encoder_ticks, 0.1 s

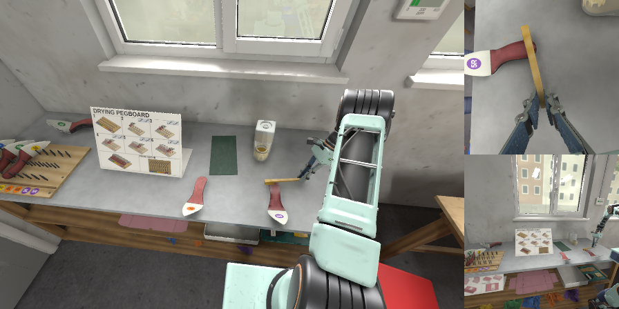R joints 16 66 -13 71 28 70 45, 520 -128 43, -25 39 -89, 97 13 -21, 13. Torso joints 410. Base. Head 6 49. Camera -2 143 763, 66 7 -75, 10 -99 0
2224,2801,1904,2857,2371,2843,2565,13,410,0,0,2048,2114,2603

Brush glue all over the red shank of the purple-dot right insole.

2240,2814,1897,2825,2363,2860,2560,9,410,0,0,2048,2112,2602
